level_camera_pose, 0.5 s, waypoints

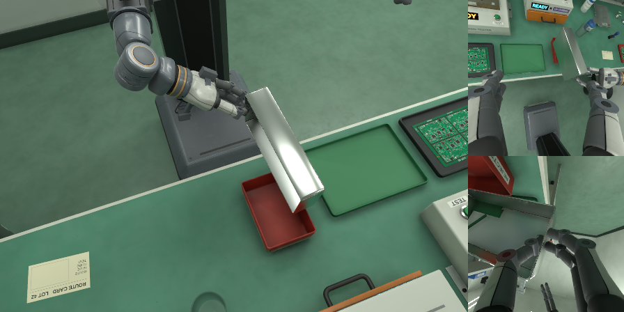R 15 596 468, 81 58 9, -27 23 94, 0, tips 0 -9 146, 12 9 146, -12 4 145. L 229 391 560, -14 81 -57, -95 -26 -15, 126, tips 0 75 145, 12 -74 147, -12 -74 147. Camera 1614, -2 87 50, 100 2 0
R504649367581558509473523594000t500500500i500500500m500500500 L557598390486581443405474485126t500500500i500500500m500500500

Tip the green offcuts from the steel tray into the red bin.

R503649367589544513475523594000t500528481i500480491m500486493
